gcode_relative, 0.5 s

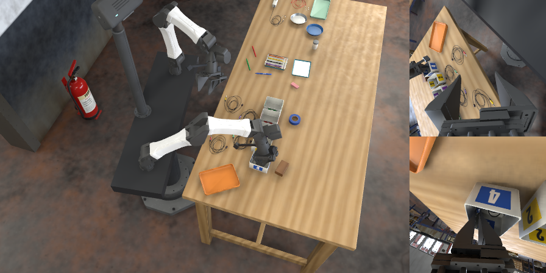R 590 -215 31, 38 -36 -85, 30 92 -25, 6. L 267 80 167, 5 -56 -82, -75 52 -40, 75. Camera 541 -1050 1580, -13 52 -84, 98 18 -4

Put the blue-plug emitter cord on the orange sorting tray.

T1 G91 G1 X-11.4 Y5.4 Z92.3 A2.7 B-8.7 C3.2 S1.5
